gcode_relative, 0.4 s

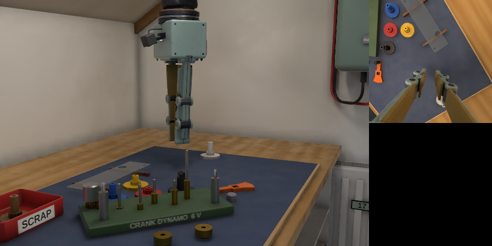R 985 -378 93, 0 1 -100, 75 -66 -1, 27. Camera 570 426 259, 44 -88 -16, -89 -45 0

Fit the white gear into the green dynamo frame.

G91 G1 X-17.9 Y-85.8 Z-7.5
